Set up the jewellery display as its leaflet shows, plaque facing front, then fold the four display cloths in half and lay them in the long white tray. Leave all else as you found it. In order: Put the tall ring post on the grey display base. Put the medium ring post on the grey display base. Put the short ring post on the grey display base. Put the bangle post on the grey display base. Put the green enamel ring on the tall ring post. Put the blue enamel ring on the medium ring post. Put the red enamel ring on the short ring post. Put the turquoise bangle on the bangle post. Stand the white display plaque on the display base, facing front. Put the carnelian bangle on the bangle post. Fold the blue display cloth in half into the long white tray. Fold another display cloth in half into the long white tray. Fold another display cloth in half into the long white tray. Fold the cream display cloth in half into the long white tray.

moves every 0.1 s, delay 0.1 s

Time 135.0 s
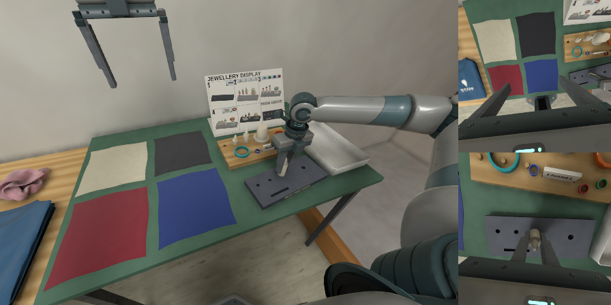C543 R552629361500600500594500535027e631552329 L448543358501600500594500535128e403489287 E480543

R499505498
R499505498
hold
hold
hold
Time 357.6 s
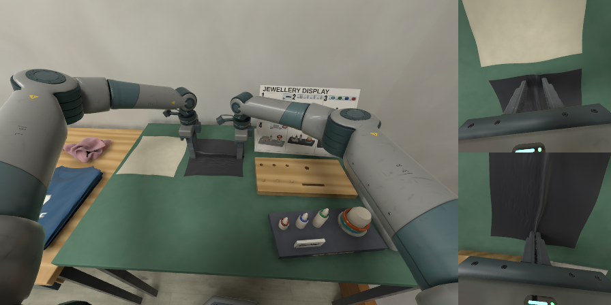C543 R513642392500600500506500600003e572562332 L460639395500600500506500600040e402543339 E507543

L501505499
L501507499
L501506499
L501504499
L501502500
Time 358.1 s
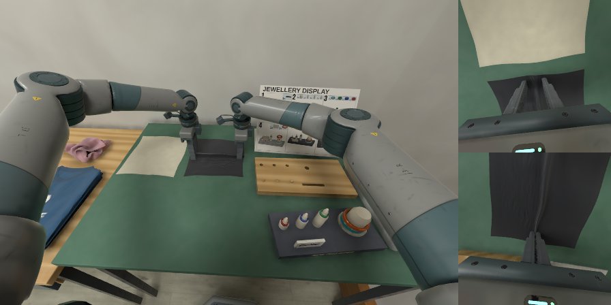C543 R513642392500600500506500600003e572562332 L460642394500600500506500600040e403544339 E507543

L501502499
L501502499
L501502499
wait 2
L501502499500500500493
hold
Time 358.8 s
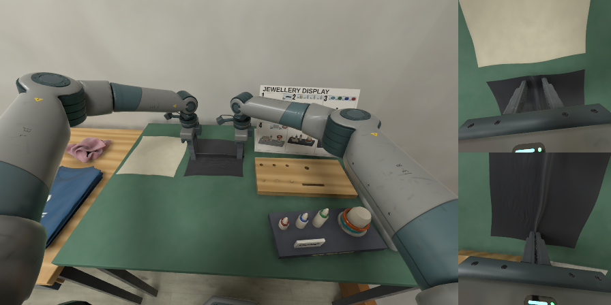C543 R513642393500600500506500600003e572562332 L460642395500600500506500600040e403545339 E507543

L500502499
hold
L500502499500500500493
hold
hold
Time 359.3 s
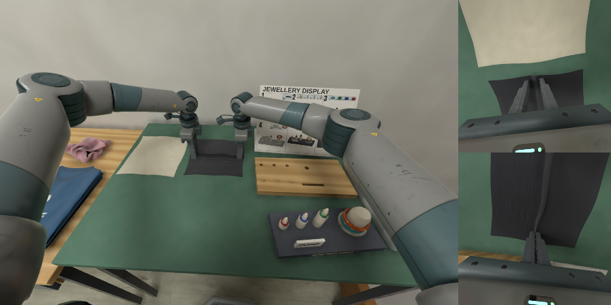C543 R512642393500600500506500600003e572562332 L460642395500600500506500600027e403545339 E507543

hold
L500502499500500500493
hold
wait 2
L500502499500500500493
hold
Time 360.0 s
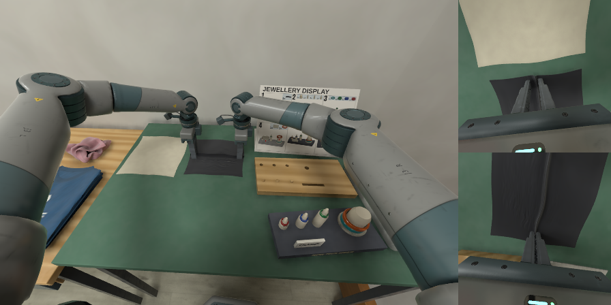C543 R512642393500600500506500600003e572562332 L460642395500600500506500600014e403545339 E507543

hold
hold
L500502499500500500495
hold
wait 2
L500502498500500500497
